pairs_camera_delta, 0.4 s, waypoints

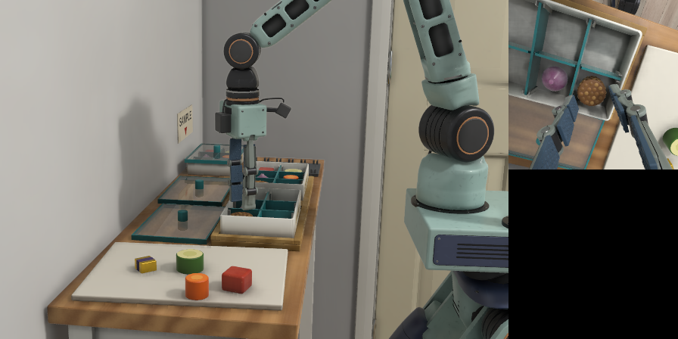R -24 49 1330, -1 97 24, 41 22 -88, 50. Base. Camera 459, 1 -97 -24

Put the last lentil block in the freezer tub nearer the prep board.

position x=-2 y=+0 z=-2 rotation rx=-0.3 ry=+25.4 rz=+6.3
